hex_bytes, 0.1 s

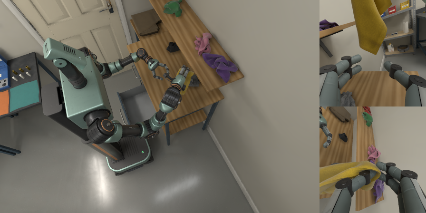R 76 818 615, 31 31 90, 49 -86 13, 0, tips 0 -1 143, 12 14 146, -12 15 147. L -35 1073 773, 68 18 -71, -72 37 -59, 44, tips 0 31 145, 12 -30 147, -12 -30 146. Base. Camera 2148, -6 90 44, 100 6 0

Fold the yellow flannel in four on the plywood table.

800800800800800800FFF800800800800800800800800800800800800800800800A5C800800800800800800800800800800800800
